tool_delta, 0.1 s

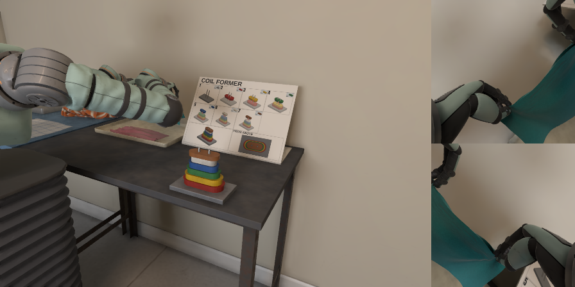R -175 241 1207, 24 85 47, 39 -52 76, 0, tips 9 35 102, 18 37 104, 4 47 103. L -338 240 1288, 23 85 47, -38 53 -76, 0, tips 14 -39 102, 21 -48 105, 4 -49 103. Base. Camera 407, 1 34 94, 100 -3 0

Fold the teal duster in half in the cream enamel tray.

R519534529488500499500t506517493i497486492m500497499 L481466528511500500500t502483491i496515494m500502499 B500500500
